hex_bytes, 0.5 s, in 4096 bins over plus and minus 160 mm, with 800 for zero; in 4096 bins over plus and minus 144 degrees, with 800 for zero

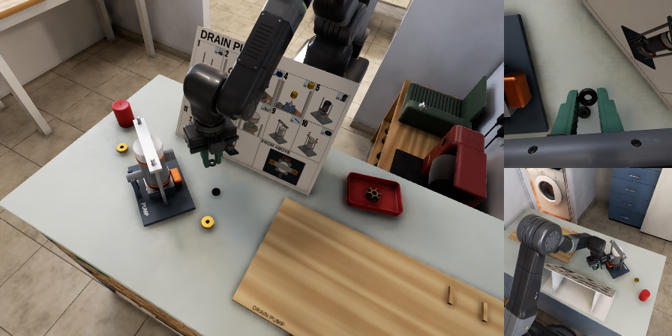R -52 583 449, 0 100 -1, 90 0 43, 21. Base. Camera 646, 7 80 59, 100 -9 0

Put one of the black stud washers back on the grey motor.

9525403AA800800800DD0800800800
